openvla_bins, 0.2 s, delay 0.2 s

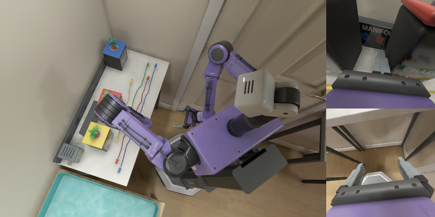R 88 60 1207, -72 10 69, 21 -92 34, 94. L -293 57 1104, -92 -13 36, 25 -91 34, 0. Base. Camera 1967, 8 -33 -94

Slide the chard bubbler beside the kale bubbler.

128 128 128 128 128 128 255 130 123 130 128 129 131 1 128 128 128
